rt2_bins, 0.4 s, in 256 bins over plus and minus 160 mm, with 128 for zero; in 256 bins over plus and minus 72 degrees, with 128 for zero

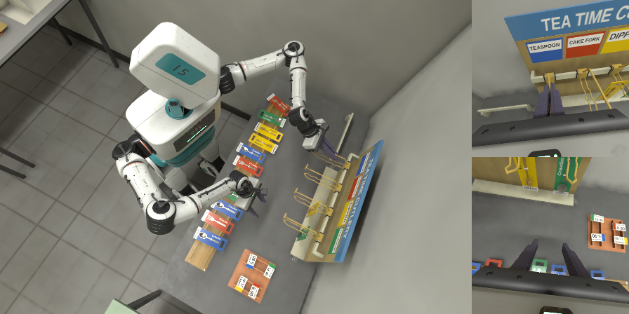R 511 9 138, 45 13 -88, 29 -96 0, 63. L 589 358 279, 77 25 -59, 31 -95 0, 4. Base. Camera 543 -257 1311, -21 29 -93, 71 70 5

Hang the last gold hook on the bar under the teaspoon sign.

0 83 124 104 119 156 126 130 128 128 128 128 128 128 255 128 128 128
